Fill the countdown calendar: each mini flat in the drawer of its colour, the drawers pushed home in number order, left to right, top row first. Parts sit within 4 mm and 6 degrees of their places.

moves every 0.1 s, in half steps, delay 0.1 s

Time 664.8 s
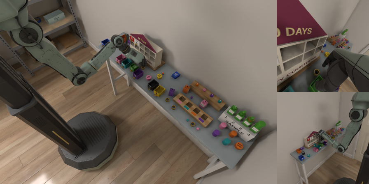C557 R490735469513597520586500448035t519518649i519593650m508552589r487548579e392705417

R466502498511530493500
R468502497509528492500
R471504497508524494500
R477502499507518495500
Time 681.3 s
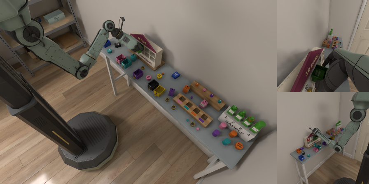C557 R489712489542583537565501424038t519517649i520595650m508553582r487550572e393702427

Rr500500504
Rr500500503
Rm500500501
hold
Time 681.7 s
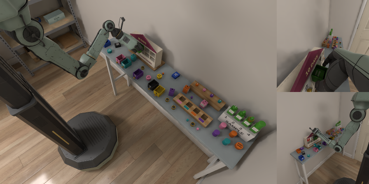C557 R489712489542583537565501424038t519517649i520595650m508553589r487548580e393702427

Rm500500501
R500498500502500501500
R501492498505500504500
R501488498509500505500
R504488498515500510500
R505490497520500511500
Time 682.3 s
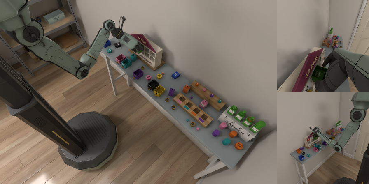C557 R489711489540582540565505424038t519517649i520595650m508553589r487548580e394702427

R506492492523502513500
R509496486524502515500
R511500480524502515500
R512506479524502515500
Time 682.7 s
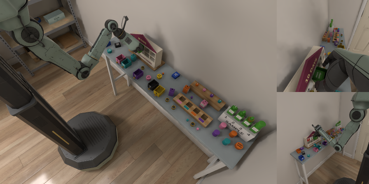C557 R490709488533578553563524426038t519517649i520595650m508553589r487548580e397702425

R513508477524502515500
R512510479524502515500
R511514483523502513500
R510516488520502511500
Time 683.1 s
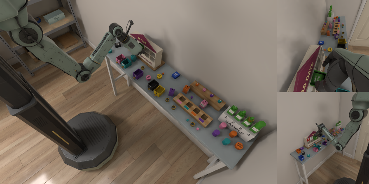C557 R493711483524569568557546432038t519517649i520595650m508553590r487548580e398703419

R506516489517502511500
R504512493514500509500
R501506493509500505500
R499502494
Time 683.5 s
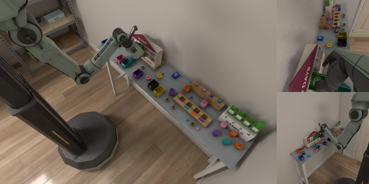C557 R494713482520563575553557438038t519517649i520595650m508553590r487548580e399703417

hold
hold
hold
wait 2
R503506505
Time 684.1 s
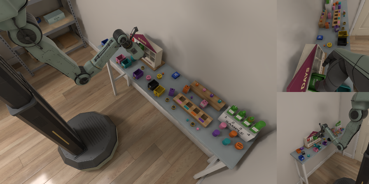C557 R494714481520562576552559438038t519517649i520595650m508553590r487548580e398703416

R507514511
R508520512
R510522513
R505518509
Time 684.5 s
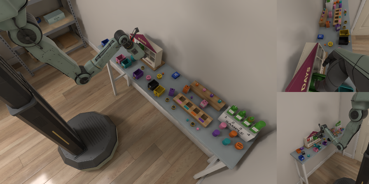C557 R496718484520562576553559438038t519517649i520595650m508553590r487548580e399703417

R502512504
hold
hold
R500504503
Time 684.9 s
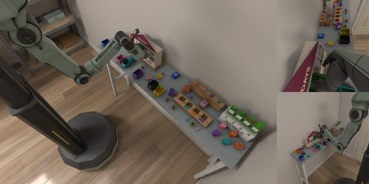C557 R496719484520562576553559439039t520515649i520595650m508553590r487548580e399703417

Rt499502500
R499504502
hold
R498504499t499503500
Rt498503500
R498504496
hold
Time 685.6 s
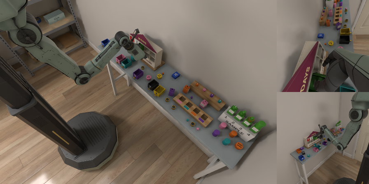C557 R496719484520562576553559439039t521515649i520595650m508553590r487548580e398703417

R500502497t497504500
R500492497
R498482496
R497474495500500500500t498503500
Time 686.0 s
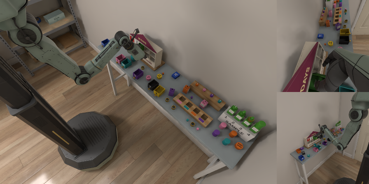C557 R495718483520562576552559438037t519518649i520595650m508553590r487548580e398703416

R494472492t501499500
R492484491
R494496492
R497502495t501499500
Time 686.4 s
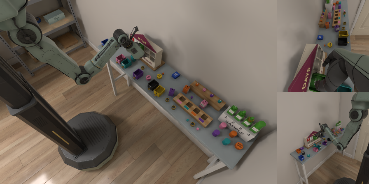C557 R494714482520562576552559438037t519518649i520595650m508553590r487548580e399703417

hold
R500500500
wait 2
R498496499497500497500
R497490497494502495500
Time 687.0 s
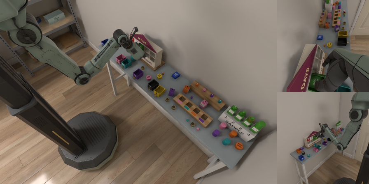C557 R494714481520562576553559438038t520517649i520595650m508553590r487548580e398703416

R492486494488504490500
R489484491483504486500
R486484491478504482500
R485486490474506481500
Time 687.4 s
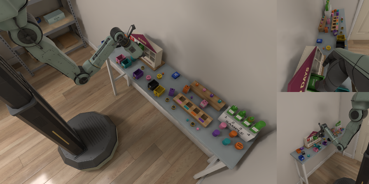C557 R493711480526567570555549433038t520517649i520595650m508553590r487548580e396704417

R483492489474506481500
R482498488475504480500
R483502489475504480500
R484504492476506482500
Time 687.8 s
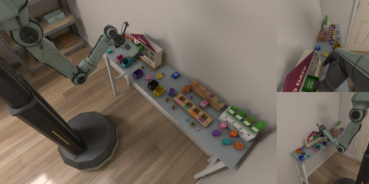C557 R490710476539574555558527423038t520517649i520595650m508553590r487548580e391705417

R485510493479504485500
R489512494483504486500
R494514498486502489500
R497512500488502493500
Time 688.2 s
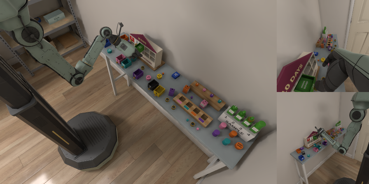C557 R487711474550576541557507418038t520517649i520595650m508553590r487548580e386706416

R503510503
R508506506
R511494509500500500500
R512484510
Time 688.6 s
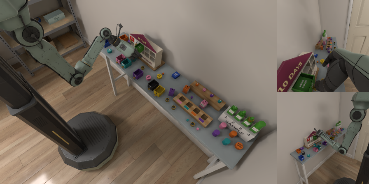C557 R488713474553577537557500418038t520517649i520595650m508553590r487548580e386706416

R511488509
R508496506
R508500506
R509500508
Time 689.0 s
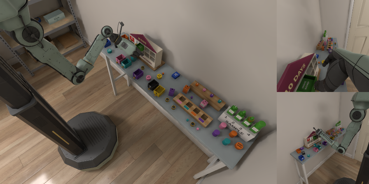C557 R490711476553577537557500418038t520517649i520595650m508553590r487548580e388705419

R511500509
R512500510
R514500511
R513500513
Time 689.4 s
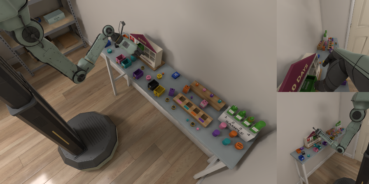C557 R492711478553577537557500418038t520517649i520595650m508553590r487548580e390704421

R513502513
R514502511
R512504510
R512504510
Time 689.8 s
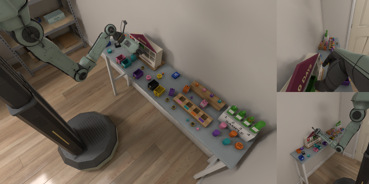C557 R495712481553577537557500418038t520517649i520595650m508553590r487548580e392703423

R511504509
R509502508
R506500505
R503500503
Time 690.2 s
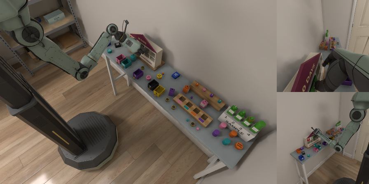C557 R497712483553577537557500418038t520517649i520595650m508553590r487548580e394702425

R502500501
hold
hold
R494498492t500502500i500498500
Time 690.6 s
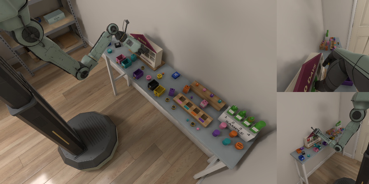C557 R498712483553577537557500418038t520517649i520595650m508553590r487548580e395702426

R488496483500498500500t500501500i500499500
R496502463499492502500t500505500i500495500m500500499r500500499
R513512446496484505500t500501500i500499500m501500500r500501500
R537528437495476506500t500501500i500498500r500500501
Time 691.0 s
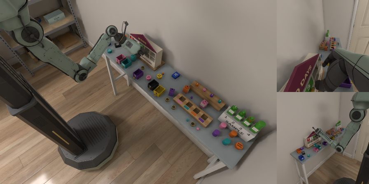C557 R497713478550578538560500420034t520520649i520592650m508553589r487548579e393704422

R559540435494472508500t500507499i500493499m500500499r500500499
R566544430492468506500t500501500i500499500m499500500r500499500
R560544427493466505500t500503500i500497500r500500499
R556542422493468505500t500498500i500503500m500500501r500500501
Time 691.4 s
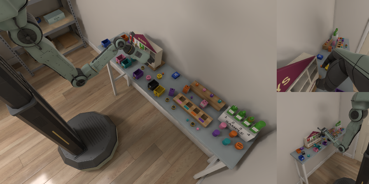C557 R510723461534583545579501439029t520523649i520589650m508553589r487548579e393705412

R556538419492468504500
R554532425493468502500
R548528436493472502500t500499500
R538528451494478501500
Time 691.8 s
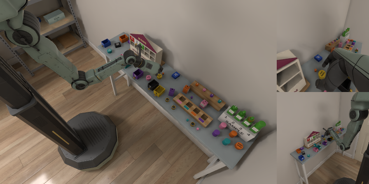C557 R520730447522585547590501457031t520522648i520591650m508553589r487548580e397705408

R525530466497486500500
R512526482497492500500
R505518494
hold
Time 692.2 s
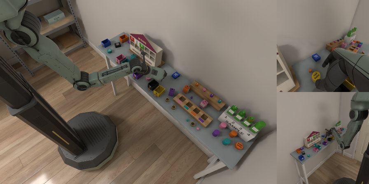C557 R524735441517587547594500466031t520521648i520591650m508553589r487548580e402704405

R500504500
hold
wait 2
R502504507
R504512517
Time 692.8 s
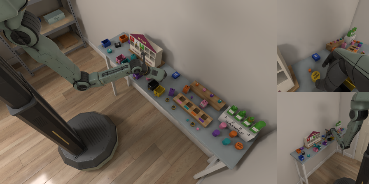C557 R525736441517587547594500466031t520521648i520591650m508553589r487548580e402704405

R508522525
R511530527
R508534519
R502532507
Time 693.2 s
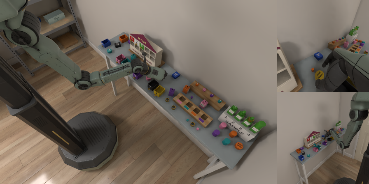C557 R526741446517587547594500466031t520521648i520591650m508553589r487548580e403703407

R499522502
R500514500
R500506500
hold
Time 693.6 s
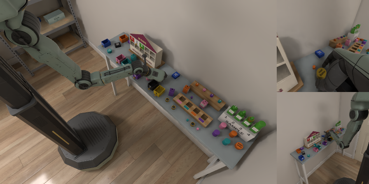C557 R527746446517587547594500466031t520521648i520591650m508553589r487548580e403703407

hold
Rt500503500i500498500
Rt500505500i500496500
hold
Rt500504500i500496500
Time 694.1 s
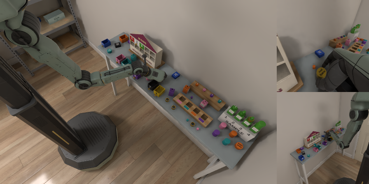C557 R527746446517587547594500466027t520525648i520589650m508553589r487548580e403703407

Rt500503500i500496500
Rt500503500
Rt500503500i500497500
Rt500504500i500497500
Ri500497500
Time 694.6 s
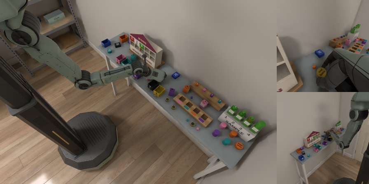C557 R527746446517587547594500466020t520529649i520584650m508553589r487548580e403703407

Rt500501500i500498500
Rt500505499i500495499m500500497r500500497
Rt500509498i501491498m500500496r500500496
R500496500
R500486500t500510498i501490498m500500496r500500496
R499470494500502500500m500500496
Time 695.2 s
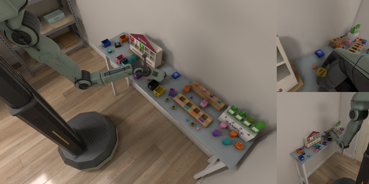C557 R527746446517587547594500466018t520530648i520583650m508553586r487548576e403703407

R500452487500506500500m500500496r500500497
R500450466500514500500m500500496r500501497
R498456439500524500500
R494468420500530500500t501510498m500500496r500501497
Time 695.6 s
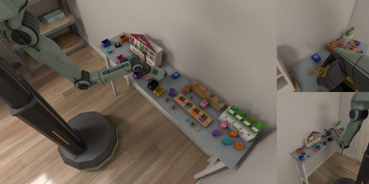C557 R527736441521587545591500458018t519530649i520583650m508553580r487549572e403703407

R489476413500534500500
R486480416500532500500m500501497r500501497
R485482420500530500500
R488490433500526500500
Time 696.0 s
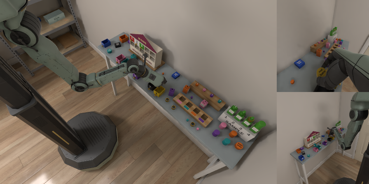C557 R525731422531586540579500438018t519530649i520583650m508553576r487550569e399705404

R491500451499520502500r500502499
R494510469499512502500
R497514485500506500500
R498512496
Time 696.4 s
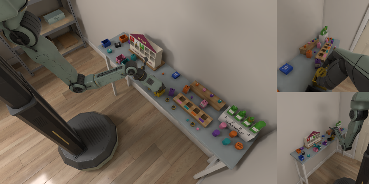C557 R523731413536587535570500429019t519530649i520583650m508554576r487552567e396705403

R500506500
hold
hold
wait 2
R502506501
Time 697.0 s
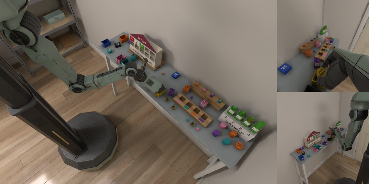C557 R523732412536586535570500428019t519530649i520583650m508554576r487552567e395705402

R502514501
R500520500
R500522500
R500518500
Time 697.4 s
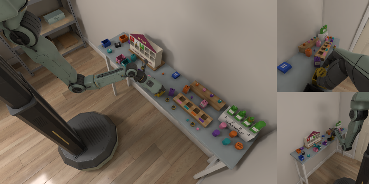C557 R523736412536586535570500428019t519530649i520583650m508554576r487552567e395706402

R500512500
R500506500
hold
hold
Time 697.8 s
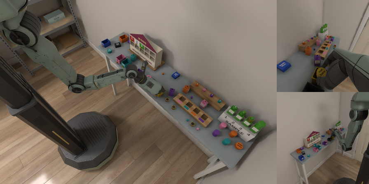C557 R523738413536586535570500428019t519530649i520583650m508554576r487552567e395706402

hold
Rt501505499i501495499
R500502500t501500500i500499500
Rt500499500i500501500
hold
Rt500499500i500501500
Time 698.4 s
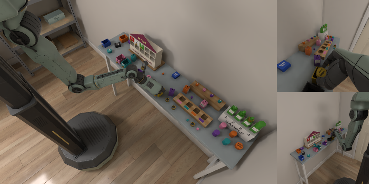C557 R523738413536586535570500428021t520529649i520584650m508554576r487552567e395706402

R500498500i500501500
R500492497t500495500i500505500m500500501r500500501
R502486491t500490500i500509500m500499506r500498505
R507490472501500498500t500489500i500510500m500500507r500499506
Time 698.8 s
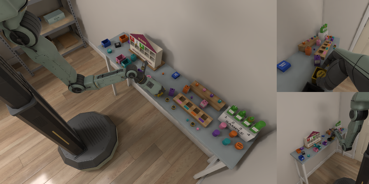C557 R523738412536586535570500428023t520527649i520586650m508554576r487552567e395706402

R514496455i500506500m500500507r500499506
R514496449503500497500m500500507r500499506
R513496456503500497500m500499506r500498505
R509500471r500498505
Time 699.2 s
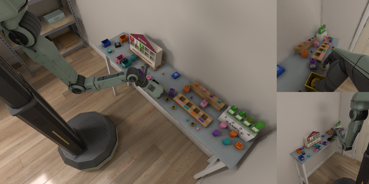C557 R526736403537585537570500428038t520517649i520595650m508553586r487550576e396705400

R506502484501500498500m500500502
R501502493
hold
hold
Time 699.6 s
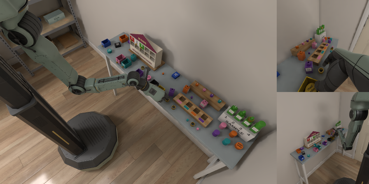C557 R527736400538585537570501428038t520516649i520595650m508553589r487548580e397705399

hold
hold
R506504508
R516508516
R520512519
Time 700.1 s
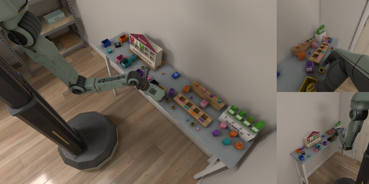C557 R528737401538585537570500428038t520516649i520595650m508553589r487548580e397705399

R519516518
R512518510
R507518501
R506512492
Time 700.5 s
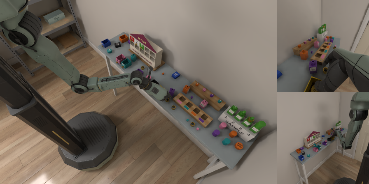C557 R532740404538585537570500428038t520516649i520595650m508553589r487548580e400704400

R510502488
R512500489
R510500490
R506500492
